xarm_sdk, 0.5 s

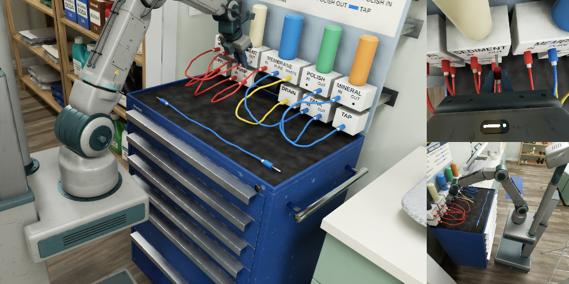R 694 162 128, 50 5 -86, 10 -99 0, 14. Base. Camera -207 -839 588, 54 67 -51, 81 -58 8
arm.set_servo_cartesian([694.5, 162.2, 128.3, -179.9, -30.4, 5.9])
arm.set_gripper_position(110)
base.move(0.0, 0.0, 0.0)

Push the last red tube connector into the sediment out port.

arm.set_servo_cartesian([732.8, 167.0, 130.2, -179.4, -30.7, 5.9])
arm.set_gripper_position(2)
base.move(-0.1, 0.0, 0.0)
